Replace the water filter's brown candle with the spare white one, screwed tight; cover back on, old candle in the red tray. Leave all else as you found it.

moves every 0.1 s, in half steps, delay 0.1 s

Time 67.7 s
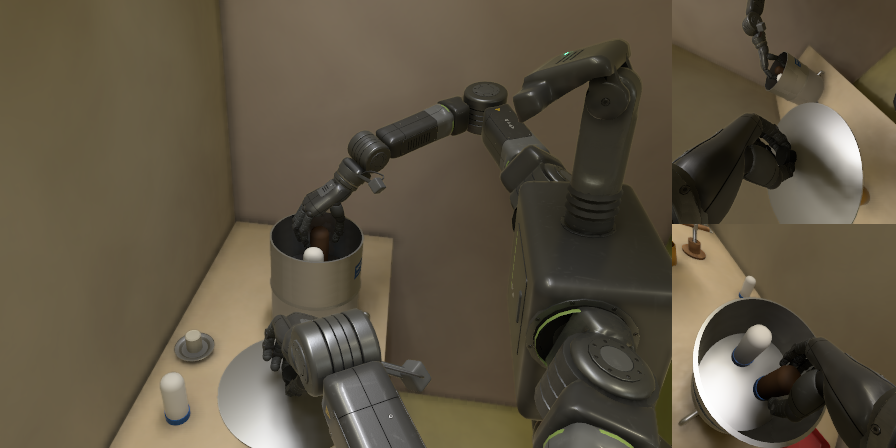C533 R500662489500600499403499477051t515514624i521579625m504580626r488580621l473582609e590598534 L494637369467594509498508400018t514468624i521436625m504434625r488440622l472437610e539607273

R502498499
hold
hold
R500498500500508500500t500505500i500495500m500494499r500495500l500496500
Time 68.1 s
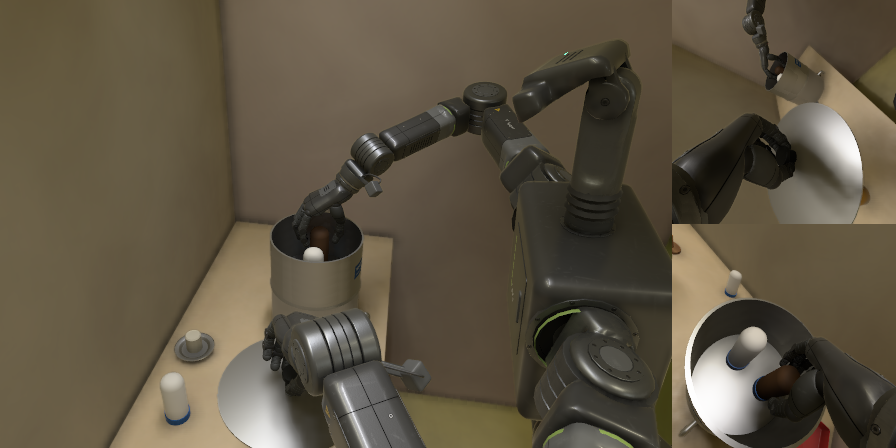C533 R500662489499600499402499482051t515514624i521579625m504580626r488580621l473582609e590599534 L494637369467594509498508400018t514468624i521436625m504434625r488440622l472437610e539607272

R500498500500516500500 Lt500489497m501502500
R502498499500516500500t500505500i500495500m500495500r500495500l500496500
R502498499499512498500t500504500i500495500m500495500r500495500l500496500
R502498499499504498500t500504500i500499500m501500500r500495500l500496500
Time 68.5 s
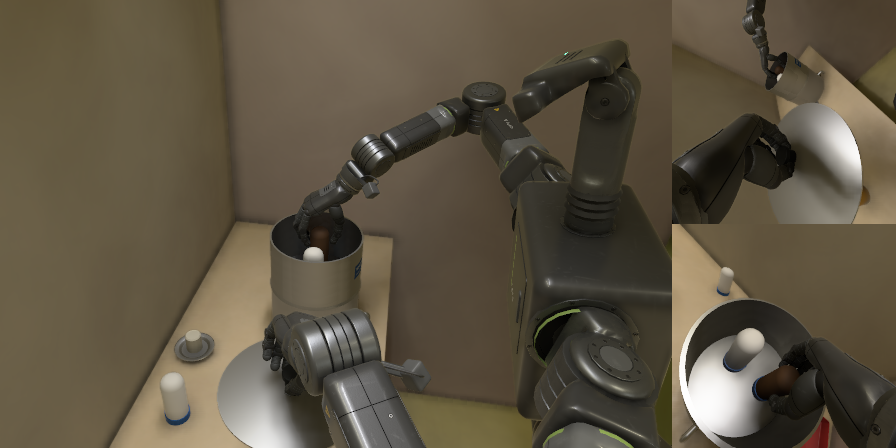C533 R500662489499600499400499491041t515519624i521575626m504574625r488574621l473577609e589598534 L494637369467594509498508400018t513468624i521436625m505433626r488440622l472437610e539607272

R502500499502494499500r500496500l500496500
R502500499501478502500t501507499i499495499m500497499r500496500l500495500
R502498499500464500500t502525494i499484497m500491498
R502498501500448500500t504540485i499476493m500486496 Lt503489497m500503499
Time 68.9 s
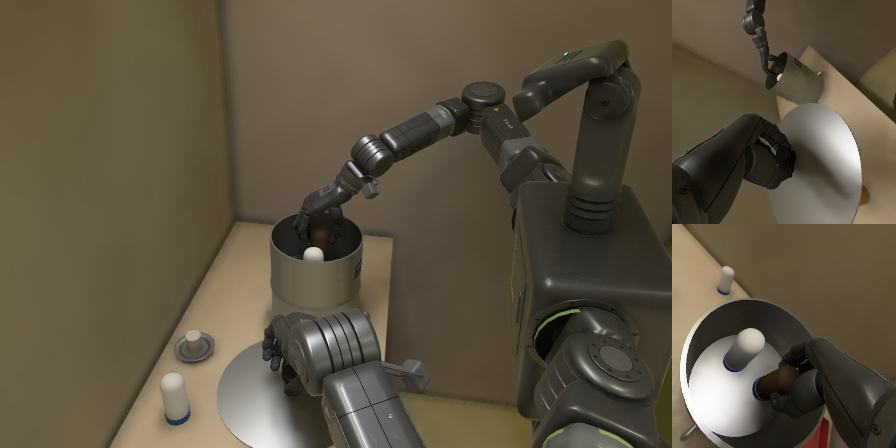C533 R500662489499600500401499483037t516521624i521573625m504574625r488569621l473571609e590599534 L494637369467594509498508400018t512468624i521436625m505433626r488440622l472437610e539607272

R502498501500434500500t502534488i499479495m501488497e501516504
R502498501501426502500t501529490i499482495m501489497e492528502 Le500504500
R502498501500418500500e479538499
R501498502500414500500t501534486i500478493m501487496e464542497
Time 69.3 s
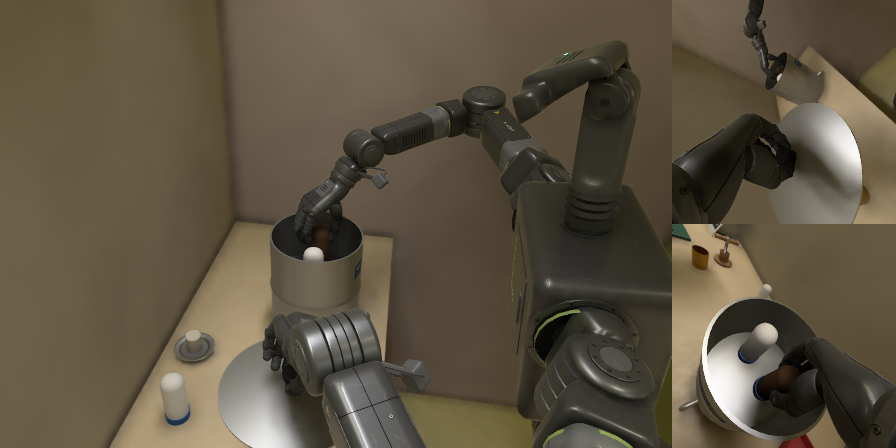C533 R500662489500600500419500441035t517524624i521573626m504574625r488568621l473570609e589604535 L494637369467594509498509400018t513468624i521436625m505434626r488440622l472437610e539608273

R501498502500406500500t502538483i500475492m501486495
R500498500501398502500t501535486i499478493m501487496
R500498500501392502500t502538484i498476493m501486496
R500498500501392502500t502541482i498475492m501485495e411504468
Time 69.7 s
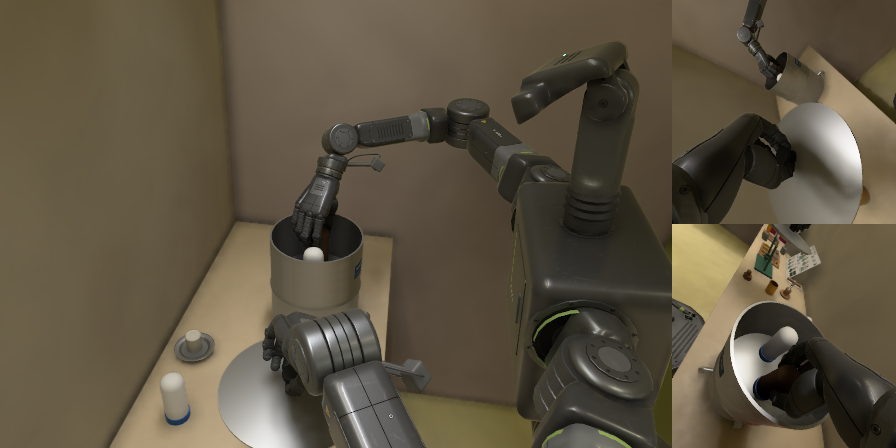C533 R500662490500600500472499404035t516524624i522572625m504573625r488568621l473570609e576608532 L494637369467594509498508400018t513468624i521436625m505434626r488440622l472437610e539608273

R500498500502392499500
R500498500502392499500e406490453
R499498498502392499500
R499498498502392501500e422484449
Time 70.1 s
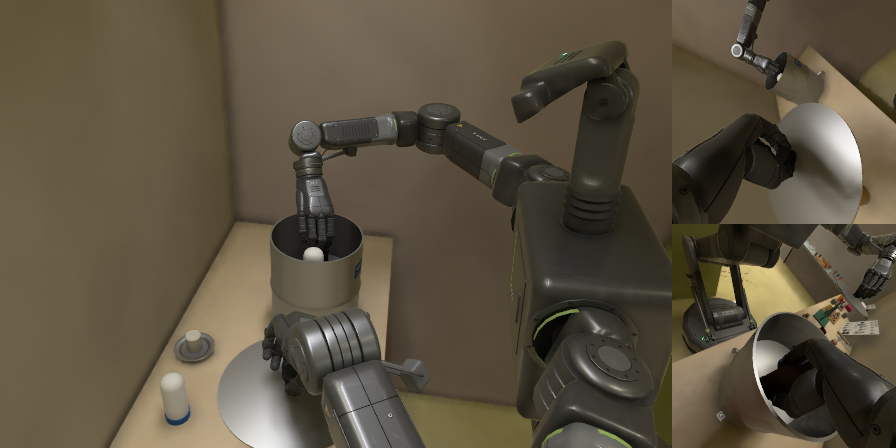C533 R500662490500600499545499411034t516524624i521573625m504573625r488568621l473570609e558608523 L493637369467594509498508400018t513468624i521436625m505434626r488440622l472437610e539607273

R501498498502392501500
R499498498502390501500e439474450
R501498498502392501500e450456453
R501496498504394501500e464446458
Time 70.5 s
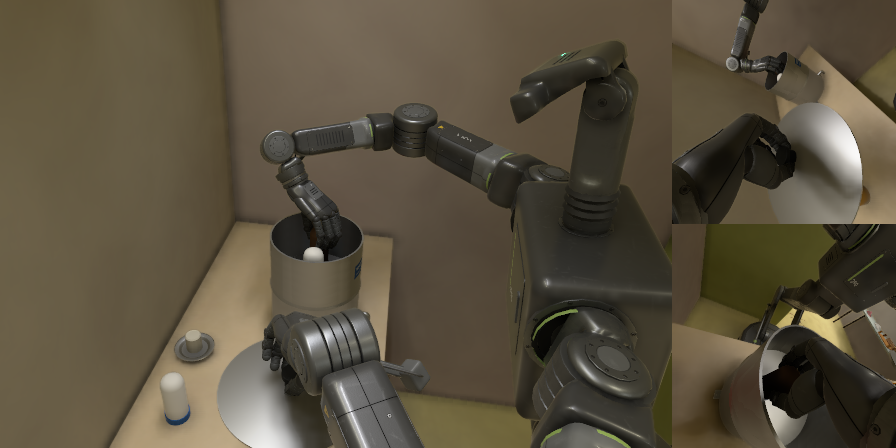C533 R499662490499600498593500464034t516524624i521572625m504573625r488568621l473570609e547603514 L493637369467594509498508400018t513468624i521436625m505434626r488440622l472437610e539607272

R501492498504410501500e477450467
R501486498502434499500e488462478
R504484499502462501500e495480491
R504484499502484501500e499490496
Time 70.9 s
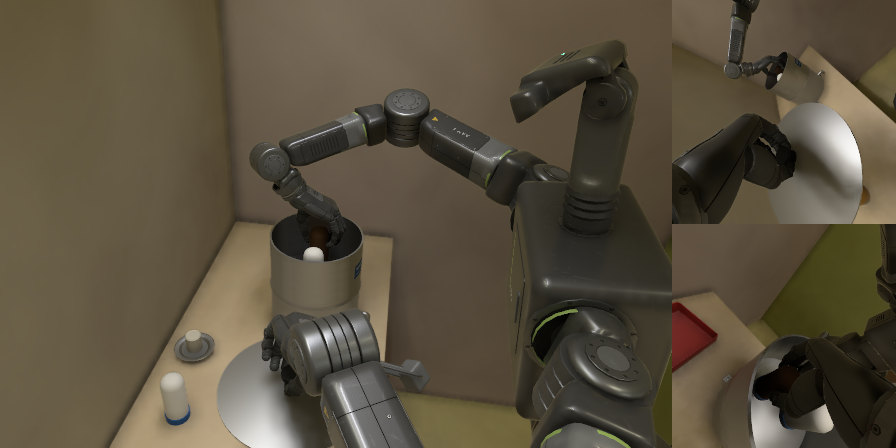C533 R499661490500600499598500519034t517524624i521572625m504573625r488568621l473570609e543596510 L493637369467594509498508400018t513468624i521436625m505434626r488440622l472437610e539608272

hold
hold
Rt500541481
R504488499t499529490i500483495m500490497
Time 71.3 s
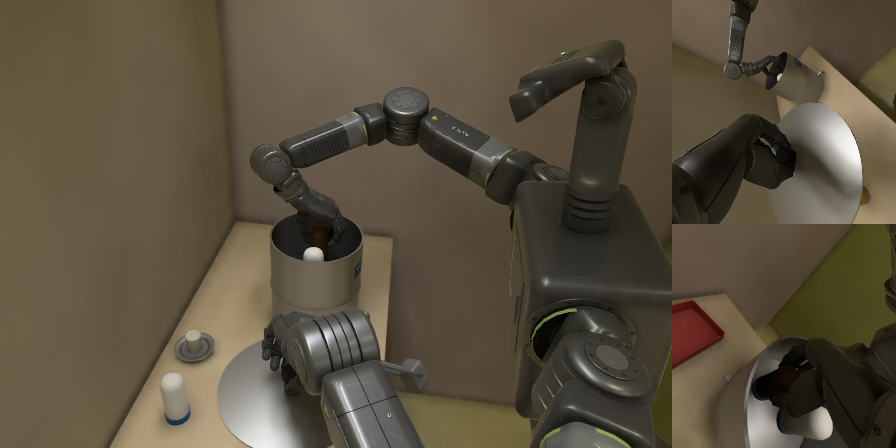C533 R499661490500600499597500522035t517523624i521572625m504573625r488568621l473570609e543596510 L493637369467594509498508400018t513468624i521436625m505434626r488440622l472437610e539607272

R504494499t500507499i500496500m500498500
R504498499t500499500i500501500m500501500r500501500l500501500
R504500501t500499500i499502500m500502500r500502500l500502500
Rt499499500i499502500m500502500r500503500l500503500
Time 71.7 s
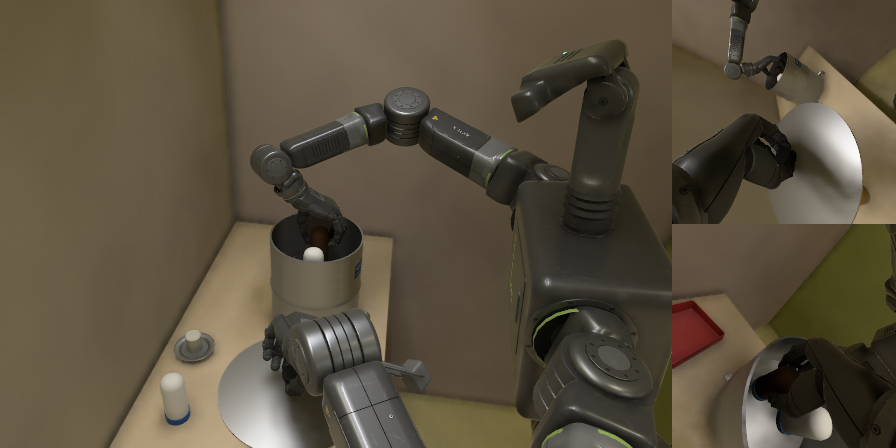C533 R499661490500600499597500522039t518520625i522574626m504574625r488569621l473571609e543596510 L494637369467594509498509400018t513468624i521436625m505434626r488440622l472437610e539607272

R503498503502506501500i499502500m500503500r500503500l500503500
R503498503502516501500t498493499i500506500m500506500r500508500l500508500
R503498503500528500500t498491499i500506500m500506500r500509500l500509500
R502498501500546500500t498494500i500503500m500503500
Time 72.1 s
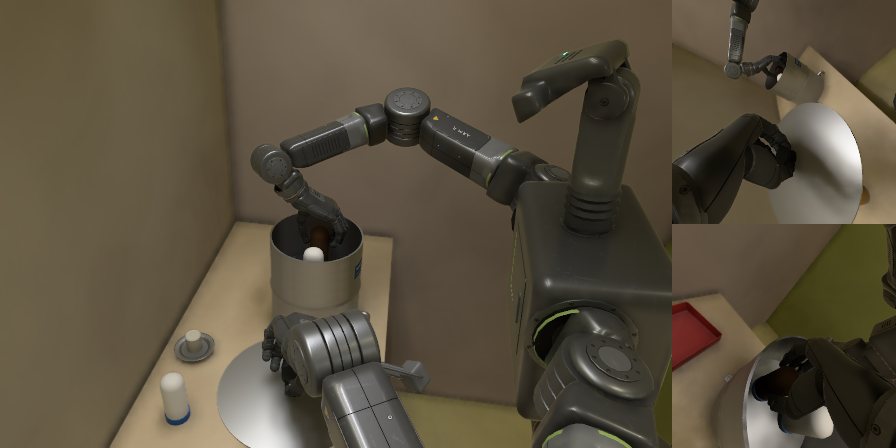C533 R500662490500600500599500512051t516514624i521580626m504580626r488577621l473579609e544597510 L493637369467594509498509400018t513468624i521436625m505434626r488440622l472437610e539607272

R502498501500576500500t499499501m500499500e514506515
R504498501501602502500i500499500
R505498503500614500500t500502500l499500500 Lt503489497
R506498500498616501500e557508549
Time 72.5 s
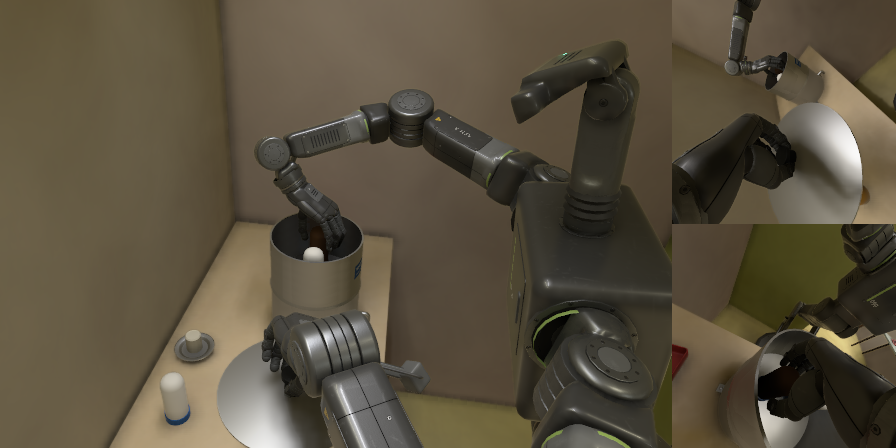C533 R500662490500600500587501451052t515513625i521580626m504579626r488580621l473582609e549599516 L493637369467594509498509400018t514468624i521436625m505434626r488440622l472437610e539607272

R504498501498616501500
R504496499500616500500e583498554
R503498497498616501500
R503498497498616501500e598494548
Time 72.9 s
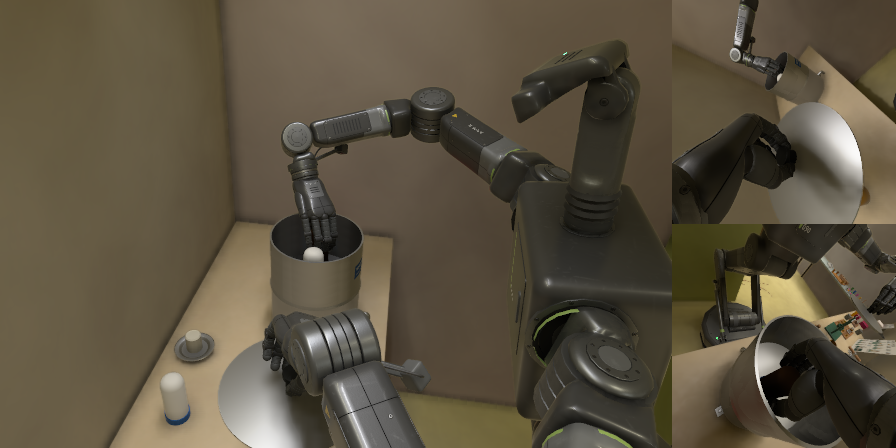C533 R500662490500600500525500403051t515514624i521580626m504579626r488580621l472582609e564600526 L494637369467594509498508400018t514468624i521436625m505434626r488440622l472437610e539608272

R503498497500616500500
R503496497500614500500
R501498498501602502500e580494522 Le498500501
R501498498501594502500
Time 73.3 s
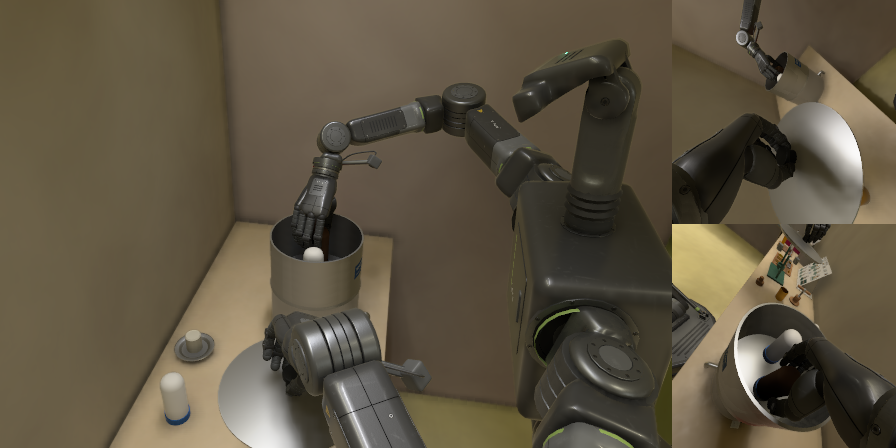C533 R500662490500600500450500413051t515514624i521580626m504579626r488580621l472582609e582598533 L494637369467594509498508400018t514468624i521436625m505434626r488440622l472437610e539607272

R501498496500584500500
R501496496498578501500e532480502
R499498498498572501500e523486502
R499498498500568500500e514506505
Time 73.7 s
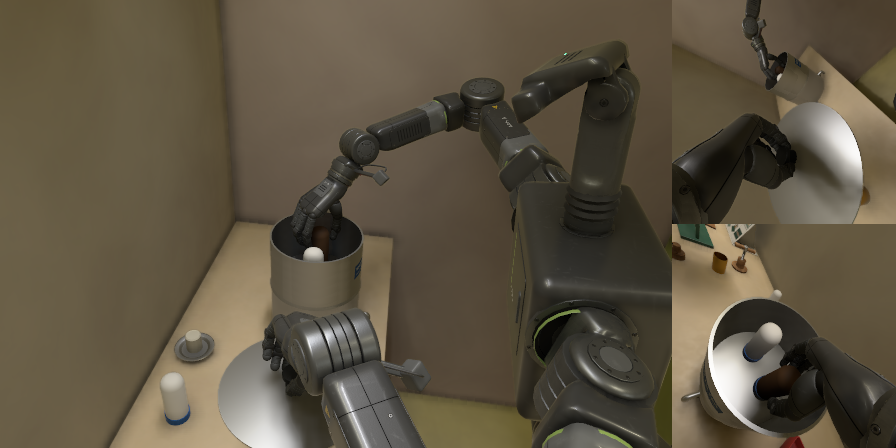C533 R500661489500600500412500452051t515514624i521580626m504579626r488580621l472582609e589595534 L494637369467594509498508400018t514468624i521436625m505434626r488440622l472437610e539607272

R500498500500558500500e505520505
R498496501501544502500e501518504
R500498500501524502500
hold
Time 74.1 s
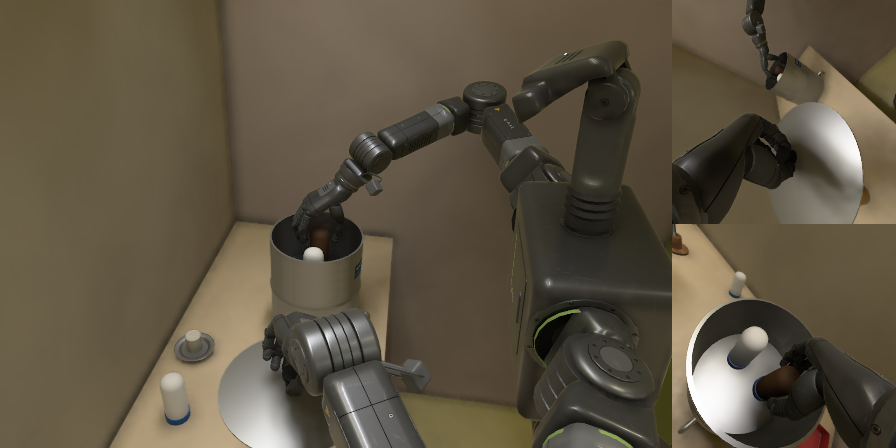C533 R500662489499600500402499482051t515514624i521580626m504579626r488580621l472582609e590599534 L494637369467594509498508400018t514468624i521436625m505434626r488440622l472437610e539607273

R500498500500502500500
hold
Rt500501500i500499500m500498500r500499500l500499500
R502498499500506500500t500505500i500495500m500495500r500495500l500495500
R502498499500514500500i500495500m500494500
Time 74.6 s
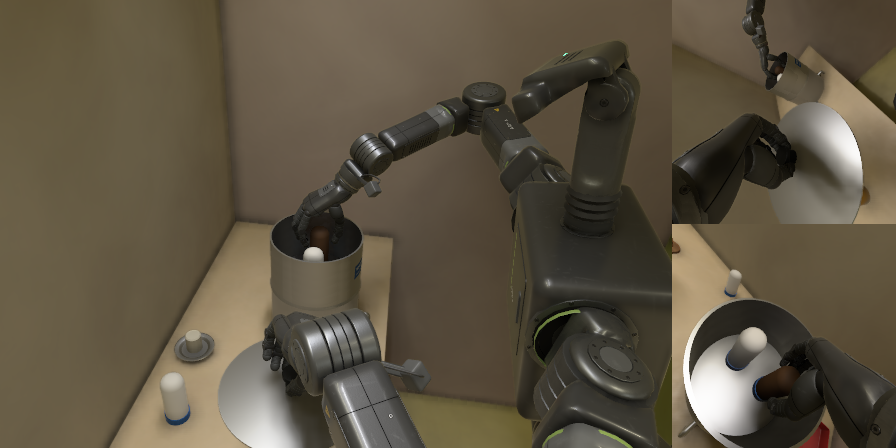C533 R500662489499600500401499484047t515515624i521578626m504577626r488578621l472580609e590598534 L494637369467594509498508400018t514468624i521436625m505434626r488440622l472437610e539607272

R502498499500516500500t500505500i500494500m500494500r500495500l500495500 Lt501489497m499503498
R502498499500512500500t500504500i500494500m500494500r500495500l500495500
Rt499504500i500494500m500499500r500495500l500495500
R502498499500498500500t500502499i500497499m500498499r500494500l500494500
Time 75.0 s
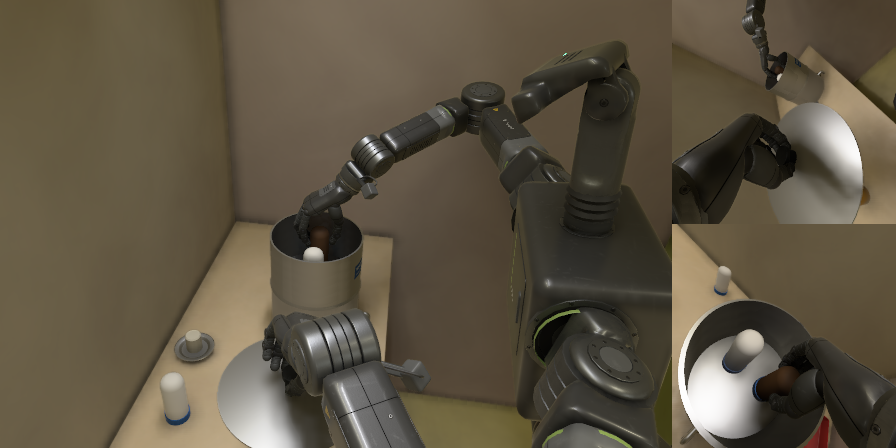C533 R500662489499600500400499492038t515519625i521572626m504573626r488571621l472573609e589598534 L493637369467594509498508400018t514468624i521436625m503434625r488440622l472437610e539607272

R502498501500484500500t502521495i500489497m501493497r500495500
R504498501500470500500t503534489i499481495m501489497l500497500
R504498499500450500500m501489497
R502498499500436500500i499480495m500488497r500499500l500498500
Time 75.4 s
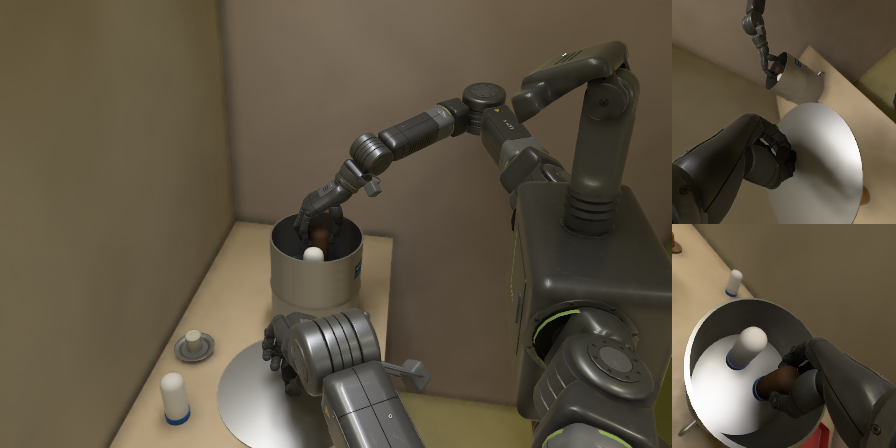C533 R500662489500600500404500473035t516523624i521572626m504573626r488566621l472568609e590599534 L494637369467594509498508400018t514468624i521436625m503434625r488440622l472437610e539607272

R502498499500426500500i500479494e494524502 Le502500499
R502498499500420500500e482542501
R504498501500412500500e468546498
R504498501500406500500
